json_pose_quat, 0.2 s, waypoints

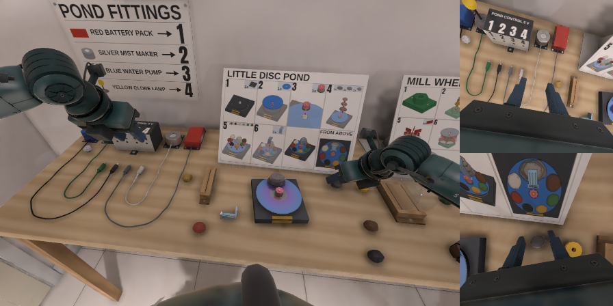R 536 -263 28, 46 15 -87, 31 -95 0, 46. L 472 297 180, 50 0 -87, 1 -100 0, 40. Base. Camera 113 10 467, 75 9 -66, 12 -99 0
{"right": {"position": [0.536, -0.263, 0.028], "rotation": [0.041, -0.956, -0.152, -0.249], "gripper": 0.046}, "left": {"position": [0.472, 0.297, 0.180], "rotation": [0.000, 0.967, 0.005, 0.256], "gripper": 0.040}, "base": [0.000, 0.000, 0.000]}

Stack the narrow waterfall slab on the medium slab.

{"right": {"position": [0.536, -0.263, 0.018], "rotation": [0.040, -0.956, -0.150, -0.249]}, "left": {"position": [0.473, 0.297, 0.180]}}
